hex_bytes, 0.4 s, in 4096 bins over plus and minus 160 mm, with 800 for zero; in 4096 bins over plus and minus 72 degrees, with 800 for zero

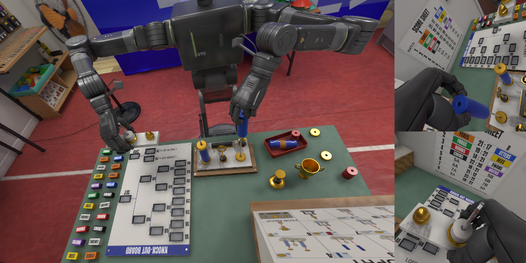R -346 527 382, 30 95 0, 0 0 -100, 50, tips 14 14 124, 20 79 125, 4 79 125, -12 79 122, -28 78 109. L 60 457 381, 0 100 0, 71 0 71, 26, tips 13 -25 124, 24 -65 125, 6 -66 125, -10 -43 56, -22 -42 50. Base. Camera 1641, -15 80 59, 98 18 0

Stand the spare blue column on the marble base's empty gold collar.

7FF7FB7FE800800800A2E80080080080080080080080080080080080080080080080D7DC8B5800800800E3D8167FA802800800800800800800800800800800800800800800800
